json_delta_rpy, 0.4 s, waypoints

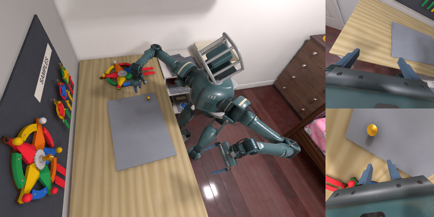R 315 -428 81, 0 0 -100, 95 33 0, 42. L 413 294 213, 62 -45 -64, -49 -86 12, 110. Base. Camera 834 329 1077, -43 -40 -81, -73 68 5

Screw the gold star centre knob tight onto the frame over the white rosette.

{"right": {"position": {"x": -28.9, "y": 83.9, "z": -9.0}, "rotation": {"roll": 0.5, "pitch": 0.3, "yaw": 3.6}}, "left": {"position": {"x": 0.0, "y": 0.1, "z": 0.0}}}
